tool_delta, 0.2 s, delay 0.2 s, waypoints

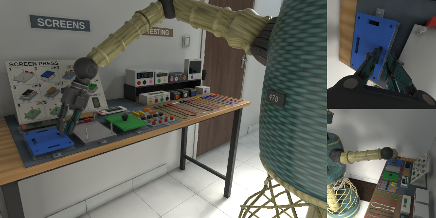R -360 302 734, -31 91 -27, 69 41 60, 23. Base. Camera 349, 1 29 96, 100 -3 0

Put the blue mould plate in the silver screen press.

R499503520500500501500 B501500500
